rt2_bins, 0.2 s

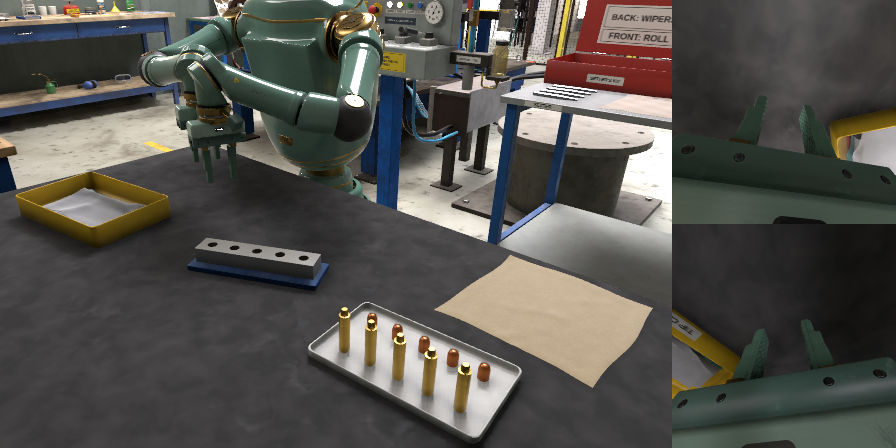R 464 63 102, 0 0 -100, -95 32 0, 40. L 519 205 101, 0 1 -100, 95 -32 0, 40. Base. Camera 1091 1106 486, -65 -63 -44, -70 72 0

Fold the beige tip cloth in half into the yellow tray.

0 128 128 128 128 128 128 162 128 128 128 128 128 128 162 128 131 129
